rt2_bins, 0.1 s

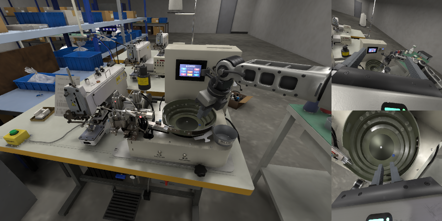R 606 -53 935, 25 22 -94, 68 -74 1, 19. L 331 208 1326, 81 -58 -7, -57 -81 10, 110. Camera 128 14 1262, 82 13 -56, 16 -99 0

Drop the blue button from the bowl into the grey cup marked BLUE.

0 138 128 119 128 128 136 211 128 128 128 128 128 128 0
